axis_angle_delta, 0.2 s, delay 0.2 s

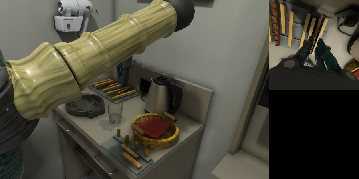R 809 -13 104, 0 -1 -100, -26 -97 1, 15. Base. Camera -60 -589 528, 79 45 -42, 51 -86 5

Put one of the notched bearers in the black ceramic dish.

position: 0.1 0.0 -0.3
base: 0.0 0.0 0.0
